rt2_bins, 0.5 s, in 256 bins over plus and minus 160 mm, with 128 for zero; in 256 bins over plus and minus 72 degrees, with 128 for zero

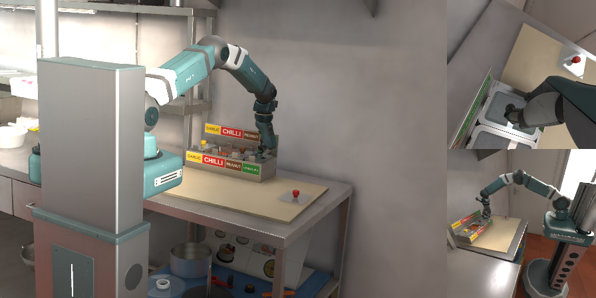R 727 -18 900, 21 57 -79, -24 -76 -61, 0, tips 36 50 117, 21 42 64, 5 42 114. Base. Camera -958 -843 1395, 84 48 -25, 51 -86 5

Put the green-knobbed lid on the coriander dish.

0 128 127 128 128 128 128 255 135 124 129 128 128 128 128 129 128 128 128 128
